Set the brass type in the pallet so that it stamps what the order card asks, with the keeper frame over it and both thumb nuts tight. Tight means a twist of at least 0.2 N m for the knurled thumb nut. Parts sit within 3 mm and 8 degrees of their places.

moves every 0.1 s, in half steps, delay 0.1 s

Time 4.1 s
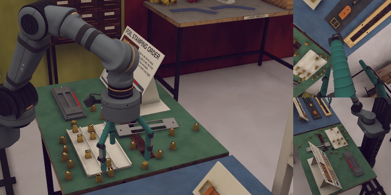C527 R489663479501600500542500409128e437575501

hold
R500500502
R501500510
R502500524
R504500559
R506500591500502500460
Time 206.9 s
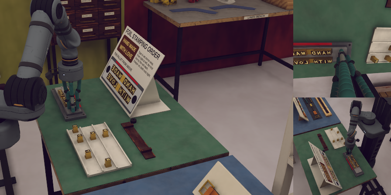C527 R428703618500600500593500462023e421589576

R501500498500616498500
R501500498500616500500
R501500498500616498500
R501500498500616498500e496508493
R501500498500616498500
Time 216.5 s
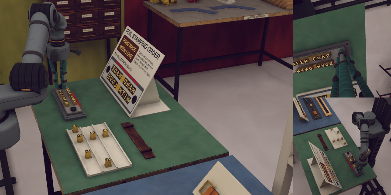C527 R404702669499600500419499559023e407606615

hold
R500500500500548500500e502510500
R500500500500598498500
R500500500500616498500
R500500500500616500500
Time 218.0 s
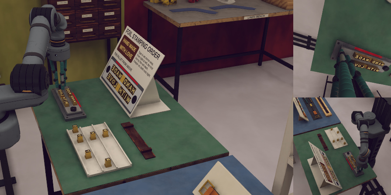C527 R405703669500600500600500497023e407609614

R500500500500616500500
R500500500501616498500
R500500500501616498500
R500500500500616500500
R500500500500618500500e502512500
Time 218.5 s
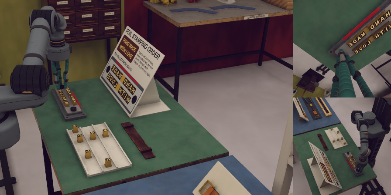C527 R405703669500600500534500406023e408611613

R500500500500618498500
R500500500500616498500
R500500500500616500500
R500500500500618500500e503512495
R500500500500618498500
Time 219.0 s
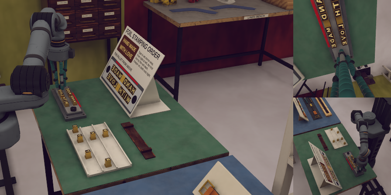C527 R405703669499600500432499427023e408614613

R500500498500616498500
R500502500500608498500
R500500500500568500500
R500500500500526500500
hold
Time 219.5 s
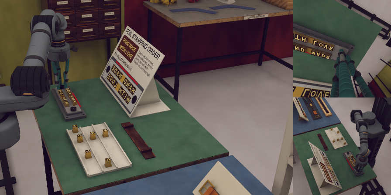C527 R405703669499600500400499503023e408616612

hold
R500500500500496500515
R500500500500486500509
R500500500500446500500
R500500500500406500500e499498502
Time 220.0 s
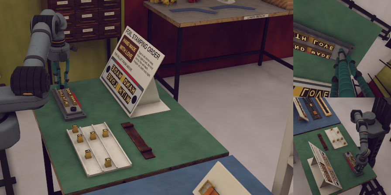C527 R405703669500600500400500495032e408616612

R500500500500388502500
R500500500500384502500
R500500502500382502500
R500500500500384500500
R500500500500384500500
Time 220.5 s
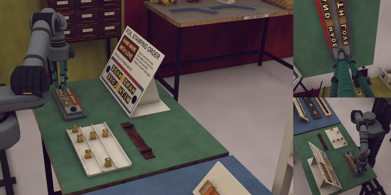C527 R405703669499600500446500416032e408614613

R500498500500384500500
R500500500500384502500e501498504
R500500500500384502500
R502500500500382500500
R500500500500382500500
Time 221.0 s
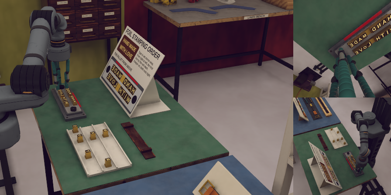C527 R405703669500600500558501419032e408612613

R498500500498384500500
R500500500498384500500
R500500500500384502500e502500500
R500500500500384502500
R500500500500384500500
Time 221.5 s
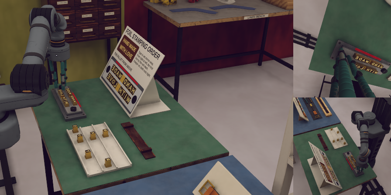C527 R405703669499600500599501515032e407610614

R500500500500384500500
R500500500498384500500
R500498500500384500500
R500500500500384500500
R500500500500384500500e499502504
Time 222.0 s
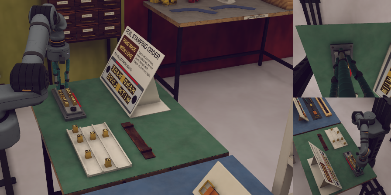C527 R405703669500600500543500590032e407608615

R500500500498384500500
R500500500499384502500
R500500500500382502500
R500500500500392500484
R500500500500436500500
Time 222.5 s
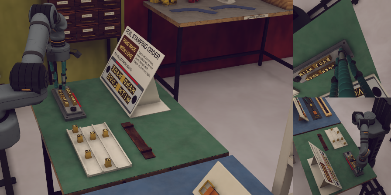C527 R405703669499600500432500573032e407607615

R500500500500490500500
R502500500500550500500
R500500500500596498500e500510494
R500500500500616498500
R500500500500618500500
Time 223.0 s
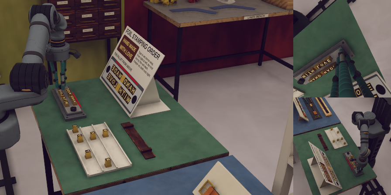C527 R405703669500600500456500590023e407607615

R500502500500618500500
R500500500500618498500
R500500500500618498500
R500500500500618500500
R500500500502616500500
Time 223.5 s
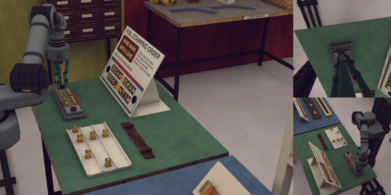C527 R405703669500600500551500586023e407608615

R500502500500616500500e503508495
R500502500500618498500
R500500500500618498500
R500502500500618498500
R500502500500618500500e504512493
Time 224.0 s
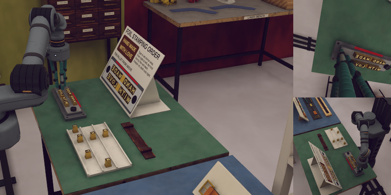C527 R405703669500600500598500482023e407610614

R500502498500618500500
R500502498502616500500
R500502500502616500500
R500502500500618500500
R500502500498618500500
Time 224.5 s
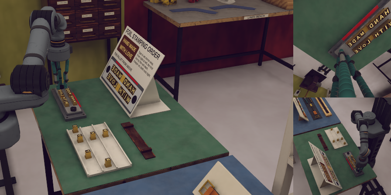C527 R405703669500600500529500404023e408612613

R500502500500618498500
R500502500500618498500e500512498
R500502500500618498500
R500502502500618498500
R500502502500618500500
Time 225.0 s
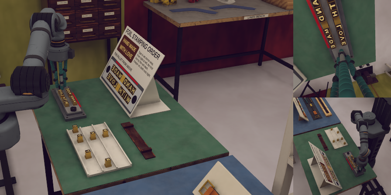C527 R405703669500600500428499431023e408614613

R500502502501618498500e500516494
R500502500500610498500
R500502500500568500500
R500502500500524500500
hold
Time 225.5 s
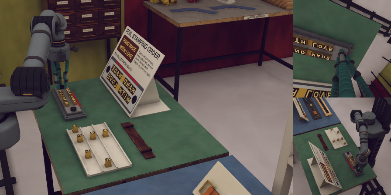C527 R404703669499600500400499509023e408617612

R500502502500500500500
R500502502500500500514
R500502502500496500509
R500502502500484500500
R500500500500446500500
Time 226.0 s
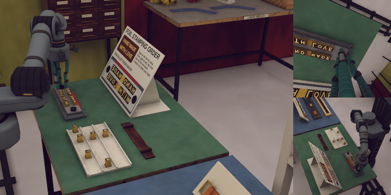C527 R405703669500600500400500509027e408617612

R500500500500404500500
R500500500500386502500
R500500502500382502500
R500500502500382502500
R498500500500382500500e497496505
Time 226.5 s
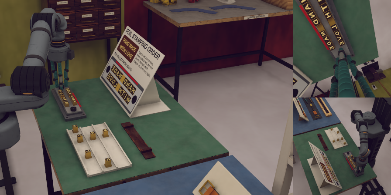C527 R405703669500600500434500425032e408614613

R498500500500382500500
R500500500500382502500
R502500500500382502500
R500500500500382500500
R500500500500382500500
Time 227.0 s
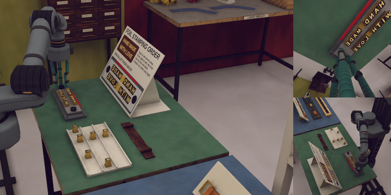C527 R405703669500600500537500407032e408612613

R500500500498384500500e499496502
R500500500498384500500
R500500500500382502500
R500500500500382502500
R500500500500384502500
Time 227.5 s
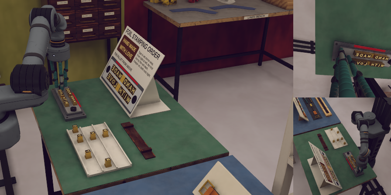C527 R405703669500600500600500491032e407610614

R500500500500384500500e499500504
R500500500500382500500
R500500500500382500500
R500500500500382500500
R500500500498382500500
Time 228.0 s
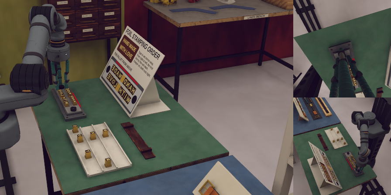C527 R405703669500600500554500584032e407608614

R500500500498382500500
R500500500500382500500e500502498
R500500500500382502500
R500500500500382502500
R500500500500392500484
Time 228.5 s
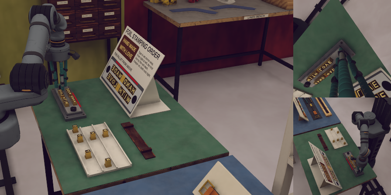C527 R405703669499600500449500586032e407608615

R500500500500436500500
R500500500500490500500
R500500500500550500500
R500500500500594498500
R500500500500614498500
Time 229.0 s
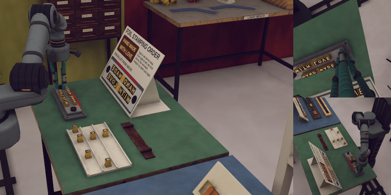C527 R405703669499600500430500572026e407607615

R500500500500618500500
R500500500500618500500e503510497
R500500500500618500491
R500500500500618498500
R500502500500618498500
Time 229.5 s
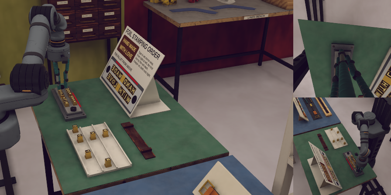C527 R405703669500600500531500595023e407608615

R500502500500618500500
R500502500502616500500
R500502500500616500500e503508495
R500502500500618498500
R500502500500618498500
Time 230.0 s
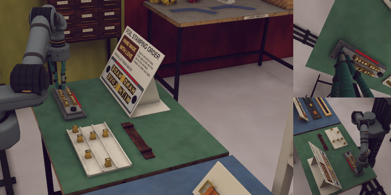C527 R405703669500600500599500516023e407609614

R500502500500618500500e503512497
R500502498500616500500
R500502498500616500500
R500502500500618498500
R500502500500618498500
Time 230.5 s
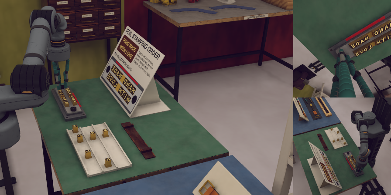C527 R405703669500600500550500413023e408611614

R500502500500618498500
R500502500500618500500e504514491
R500502500500618500500
R500502500500618498500
R500502500500618498500
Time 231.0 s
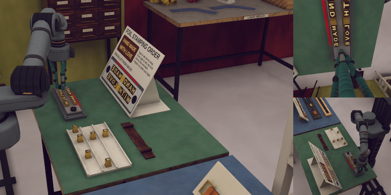C527 R405703669499600500445499417023e408614613

R500502500500618498500
R500502500500618500500
R500502500500610498500
R500502500500568498500
R500502500500524500500
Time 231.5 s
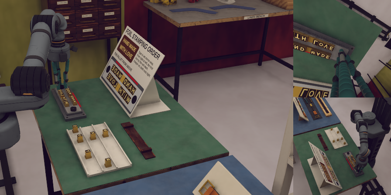C527 R404703669500600500400500505023e408616612

R500502502500504500500
hold
hold
R502502500500494500515
R502502500500484500509
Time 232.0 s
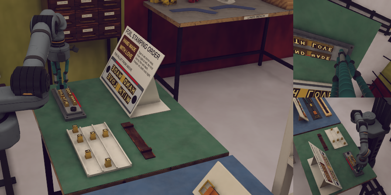C527 R404703669500600500400500510023e408616613

R500502500500446500500e500504498
R499502502500404502500
R499502502500384502500
R499502502500382502500
R499502502500382502500
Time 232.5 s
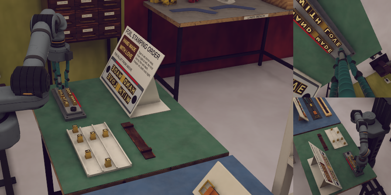C527 R405703669500600500413500451032e408615612

R499502502500380502500
R496502501500380502500
R498502500498382500500
R500502500500382500500e499500504
R502502501500382502500
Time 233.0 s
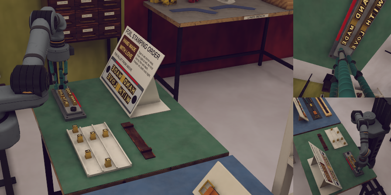C527 R404703669500600500516500401032e408612614

R502500501500382502500
R501502504500382502500
R500502502500382500500
R500502502500382502500
R498502500500382502500
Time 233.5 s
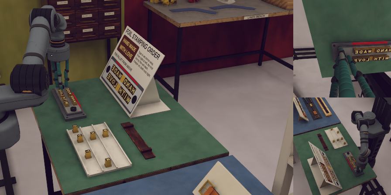C527 R405703669500600500595500469032e407610614

R500502500500382502500
R498502499498382500500e498500500
R500502502500382500500
R500500502500382500500
R502502501500382500500
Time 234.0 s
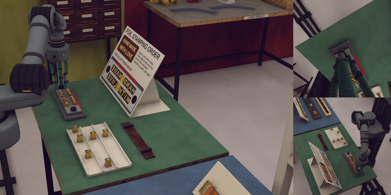C527 R404703669500600500570500571032e407609614

R500500502500382500500
R500500502498382500500
R500500502498382500500e499502504
R500502500500382502500
R498502500500382502500
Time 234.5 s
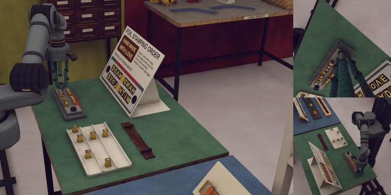C527 R405703669500600500469500595032e407607615

R498502500500390500485
R498500500500434500500
R498500500498490500500
R500500500500550500500
R500502500500596500500
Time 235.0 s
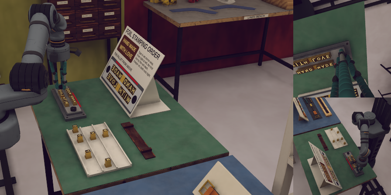C527 R405703669500600500424500565024e407607616

R500500500500616500500e504512499
R500500500500618500500
R500500500500618500490
R498500500500618500500
R500502500500618498500
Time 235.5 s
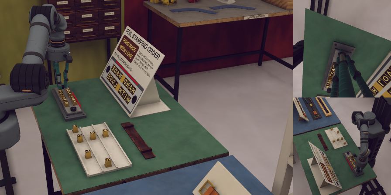C527 R405703669499600500509500600023e407608615

R500502500500616498500
R500502500500618500500
R500502500500618500500e503510497
R500502500500616500500
R502502500500616498500
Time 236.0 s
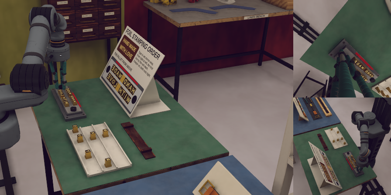C527 R404703669500600500596501527023e407609615

R502502501500618498500
R500502500500618498500
R500502500501618498500e500512494
R502502500502618500500
R502502500500618500500
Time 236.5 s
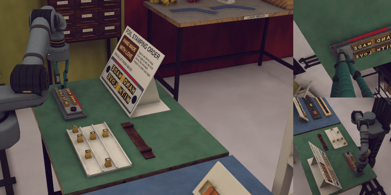C527 R404703669500600500575500434023e407611614

R500502500500618500500
R500502500500618498500
R502502500500618498500
R500502500500618498500
R500502500500616500500e503516495
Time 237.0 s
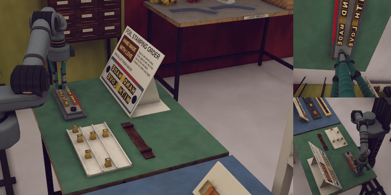C527 R405703669500600500475500403023e408613613

R500502500500616500500
R500502498500618500500
R500502500500618498500
R500502500498610499500
R500502500498568500500
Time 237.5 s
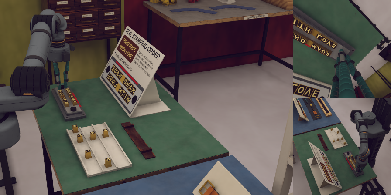C527 R405703669500600500402500478023e408616612

R500502500500526500500
hold
hold
R500502500500494500514
R500502500500484500510
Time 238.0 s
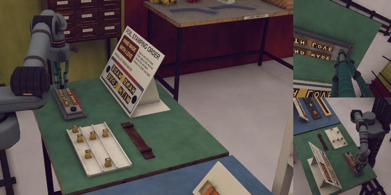C527 R405703669500600500400500509023e408616612

R500502500500446500500
R500502500500406500500
R500504502499388502500
R499502504499384502500e500498502
R497504505500384502500
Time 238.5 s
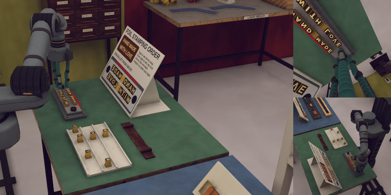C527 R405703669500600500418500443033e408614612

R495504503500384502500
R494504501498384500500
R500504498498384500500
R503502497500384500500
R506502499500386500500
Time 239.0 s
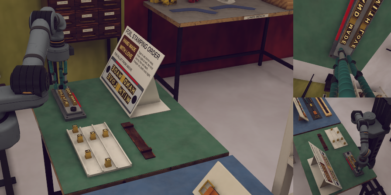C527 R404703669500600500512500401033e407612613

R505504503498386500500
R504504499498386500500e501498506
R500502502499384502500
R499502502500384502500
R497504503500384502500
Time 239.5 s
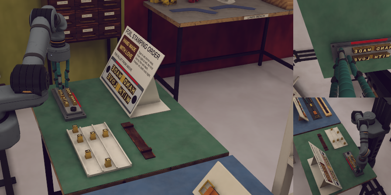C527 R405703669500600500588500453033e408610614

R496504501500392502490
R496502501498432500500
hold
hold
R500502500500508500490
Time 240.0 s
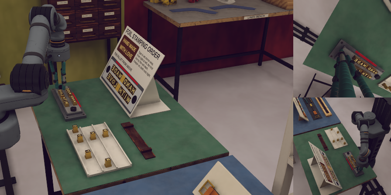C527 R405703669500600500597500524024e407609615

R500502500500548500490e502510500
R500502500500592500490
R500502500500612500500
R500502500500616500500
R500502500500616500500
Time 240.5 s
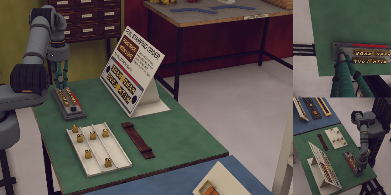C527 R405703669500600500591500459023e407610614

R500502500500616500500e503510495
R500502500500616498500
R500502500500616498500
R500502502500616498500
R502502500500616498500e501514498
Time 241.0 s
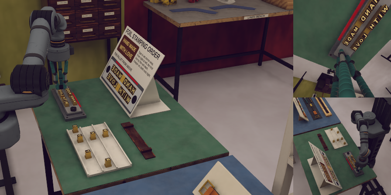C527 R404703669500600500517500401023e408612614

R502504500500616498500
R502504500501616498500
R502504501501616498500
R502504500500616500500
R500504500500616500500
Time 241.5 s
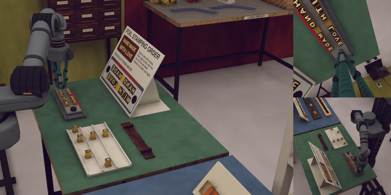C527 R404703669500600500414500448023e408614613

R502504500500608498500
R502504500498568499500
R502504500498524500500
hold
R502504500500500500500
